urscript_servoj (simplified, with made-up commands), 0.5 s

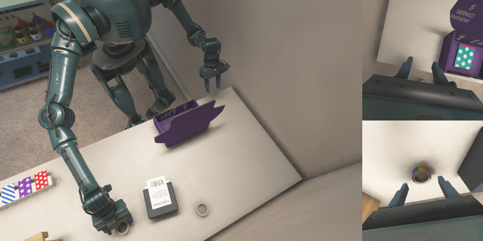R joints 57 51 -63 42 73 -54 9, 585 -564 50, 36 -12 -92, 33 94 1, 76. L joints 26 22 -28 116 28 -102 19, 470 142 138, 38 -14 -91, -33 -94 1, 50. Torso joints 391. Base. Camera 736 -440 915, -29 38 -88, 74 67 4
right: servoj([0.9983, 0.8876, -1.0921, 0.7290, 1.2699, -0.9363, 0.1513])
right: rq_move(78)
left: servoj([0.4494, 0.3755, -0.4875, 2.0164, 0.4906, -1.7809, 0.3367])
left: rq_move(140)
set_torso([0.391])
set_base([0.000, 0.000, 0.0000])

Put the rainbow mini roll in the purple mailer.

right: servoj([0.9760, 0.8006, -1.0715, 0.5728, 1.2879, -0.8696, 0.0604])
right: rq_move(100)
set_base([0.000, 0.000, -0.0003])
